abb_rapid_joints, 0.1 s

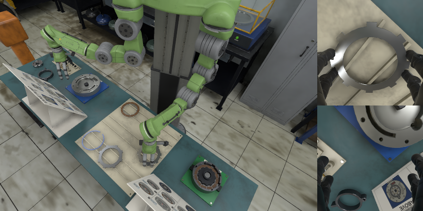R joints 81 -7 77 39 125 142 17, 154 -644 110, 0 0 -100, 89 45 0, 126, tips 18 -74 147, 18 74 147, -18 74 147, -18 -74 147. L joints -20 -10 50 68 128 137 -15, 462 55 14, 0 0 -100, 96 29 0, 110, tips 19 63 147, 18 -62 147, -18 -63 147, -18 63 147. Torso joints 777. Base. Camera 827 187 917, -60 -17 -78, -33 94 5
T_ROB_R: MoveAbsJ [80.8,-6.6,77.5,39.2,124.7,142.1,17.1], vmax, fine, tool0;
T_ROB_R: g_MoveTo 126.1;
T_ROB_R: Set_thumb [18.5,-73.9,146.7];
T_ROB_R: Set_index [18.4,73.7,146.7];
T_ROB_R: Set_middle [-18.4,73.7,146.7];
T_ROB_R: Set_ring [-18.4,-73.7,146.7];
T_ROB_L: MoveAbsJ [-20.1,-10.1,49.5,68.4,128.2,137.5,-15.3], vmax, fine, tool0;
T_ROB_L: g_MoveTo 109.5;
T_ROB_L: Set_thumb [18.9,63.1,147.2];
T_ROB_L: Set_index [18.4,-62.4,146.5];
T_ROB_L: Set_middle [-18.4,-62.7,147.0];
T_ROB_L: Set_ring [-18.4,62.8,146.7];
Set_torso [776.9];
Set_base [0.0,0.0,0.0];

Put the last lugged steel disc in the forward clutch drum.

T_ROB_R: MoveAbsJ [80.8,-6.6,77.6,39.2,124.6,142.2,17.0], vmax, fine, tool0;
T_ROB_R: Set_index [18.4,73.6,146.7];
T_ROB_R: Set_middle [-18.4,73.6,146.7];
T_ROB_R: Set_ring [-18.4,-73.6,146.7];
T_ROB_L: MoveAbsJ [-18.7,-12.6,55.6,67.6,124.0,143.1,-21.8], vmax, fine, tool0;
T_ROB_L: g_MoveTo 95.1;
T_ROB_L: Set_thumb [18.8,54.3,148.7];
T_ROB_L: Set_index [18.4,-45.4,148.4];
T_ROB_L: Set_middle [-18.4,-48.8,149.4];
T_ROB_L: Set_ring [-18.4,47.1,148.7];
Set_base [-0.1,0.2,0.0];
